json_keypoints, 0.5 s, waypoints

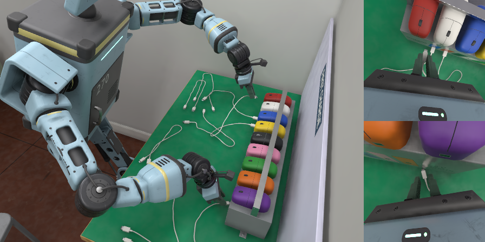R 576 -206 35, 48 12 -87, 26 -97 1, 21. L 627 291 142, 44 -1 -90, -4 -100 -1, 11. Base. Camera 555 -798 917, -16 72 -67, 97 24 3
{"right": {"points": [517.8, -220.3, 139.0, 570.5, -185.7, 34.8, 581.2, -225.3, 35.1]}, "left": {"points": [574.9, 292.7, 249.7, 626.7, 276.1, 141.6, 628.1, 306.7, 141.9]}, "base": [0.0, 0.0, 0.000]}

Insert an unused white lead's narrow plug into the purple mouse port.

{"right": {"points": [517.9, -220.3, 139.3, 570.6, -185.7, 35.1, 581.3, -225.3, 35.4]}, "left": {"points": [591.4, 327.8, 234.9, 642.4, 311.7, 127.0, 645.4, 331.7, 127.3]}, "base": [0.2, 0.0, 0.000]}
